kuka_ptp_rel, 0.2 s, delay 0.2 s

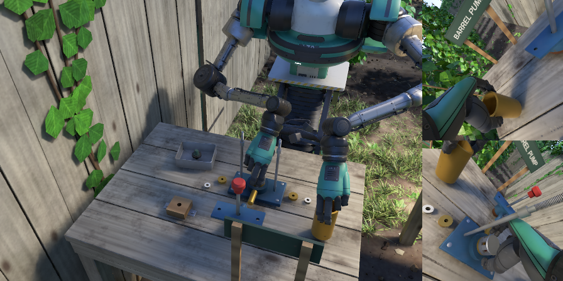R joints 47 24 -62 104 11 -92 55, 497 -57 66, -1 -20 -98, 100 0 -1, 58, tips 15 10 124, 24 83 125, 6 83 125, -10 41 62, -21 40 56. L joints 87 36 -97 88 -134 67 -119, 608 156 107, -1 19 -98, -100 0 1, 49, tips 14 -13 124, 24 -77 126, 7 -77 125, -11 -43 56, -22 -41 51. Torso joints 272. Base. Camera 1278 115 833, -72 -30 -62, -36 93 -3

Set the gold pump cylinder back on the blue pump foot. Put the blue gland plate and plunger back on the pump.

R: PTP_REL {A1 0.97, A2 0.01, A3 1.16, A4 1.97, A5 1.11, A6 -2.59, A7 -0.79}
R: GRIP(58.7)
R: SET_ring({ring_x 0.0, ring_y -0.1, ring_z 1.3})
L: PTP_REL {A1 0.08, A2 -0.08, A3 0.04, A4 0.13, A5 0.03, A6 0.21, A7 0.10}
L: GRIP(34.3)
